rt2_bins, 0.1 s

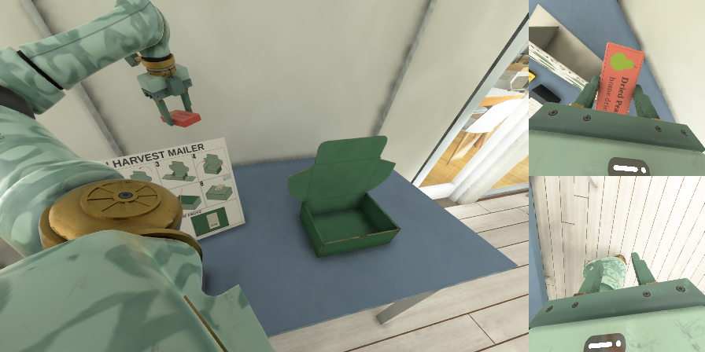R 393 -245 133, 15 1 -99, 0 -100 -1, 50. L 246 633 335, 9 20 -98, 94 32 15, 58. Base. Head 54 39. Camera 150 70 523, 45 63 -63, 81 -58 0

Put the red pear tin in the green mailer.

0 128 128 128 128 128 128 139 134 108 128 127 127 104 144 128 128 128 128 128
